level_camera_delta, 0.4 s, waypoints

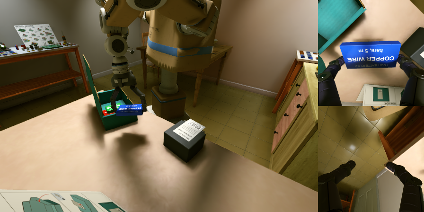R -261 334 984, -18 98 0, -1 0 -100, 64, tips 0 -40 146, 0 40 147. L -111 333 491, 13 98 -14, 98 -15 -11, 103, tips 0 60 147, 0 -60 147. Base. Camera 465, 1 54 84, 100 -2 0

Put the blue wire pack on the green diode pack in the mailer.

R500500501500500500501t500500500i500500500 L429503600506552506485t500491501i500514501
